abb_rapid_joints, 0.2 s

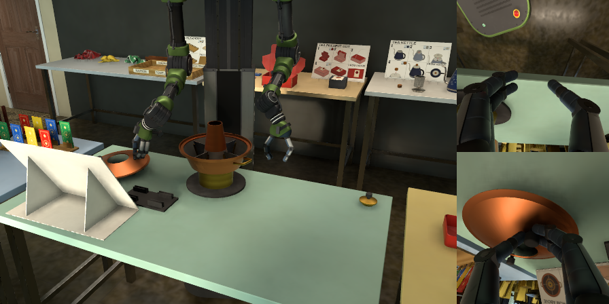R joints 5 -15 88 -45 -101 -35, 302 -366 63, 8 -35 -93, 78 61 -16, 12, tips 0 -19 144, 12 8 145, -12 12 147. L joints -18 -33 103 -45 -64 -69, 281 229 62, 21 -7 -97, 34 94 0, 48, tips 0 33 146, 12 -32 146, -12 -32 147. Torso joints 824. Base. Camera 1799 143 736, -92 -7 -40, -8 100 -1
T_ROB_R: MoveAbsJ [5.2,-14.7,88.2,-45.3,-100.6,-35.2], vmax, fine, tool0;
T_ROB_R: g_MoveTo 11.5;
T_ROB_R: Set_thumb [0.0,-18.6,144.4];
T_ROB_R: Set_index [11.5,7.6,145.0];
T_ROB_R: Set_middle [-11.5,12.5,147.2];
T_ROB_L: MoveAbsJ [-17.9,-33.2,103.3,-45.2,-64.0,-69.0], vmax, fine, tool0;
T_ROB_L: g_MoveTo 48.1;
T_ROB_L: Set_thumb [0.0,33.2,146.0];
T_ROB_L: Set_index [11.5,-31.8,146.2];
T_ROB_L: Set_middle [-11.5,-32.2,146.9];
Set_torso [824.1];
Set_base [0.0,0.0,0.0];

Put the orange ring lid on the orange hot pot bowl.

T_ROB_R: MoveAbsJ [2.3,-20.2,101.0,-47.0,-94.1,-46.3], vmax, fine, tool0;
T_ROB_R: g_MoveTo 0.0;
T_ROB_R: Set_thumb [0.0,4.5,134.2];
T_ROB_R: Set_index [11.5,-7.7,137.3];
T_ROB_R: Set_middle [-11.5,-8.5,136.2];
T_ROB_L: MoveAbsJ [-17.8,-33.2,103.3,-45.2,-63.9,-69.0], vmax, fine, tool0;
T_ROB_L: g_MoveTo 47.9;
T_ROB_L: Set_thumb [0.0,33.1,146.0];
T_ROB_L: Set_index [11.5,-31.9,146.1];
T_ROB_L: Set_middle [-11.5,-32.2,146.6];
Set_base [0.0,0.1,0.0];
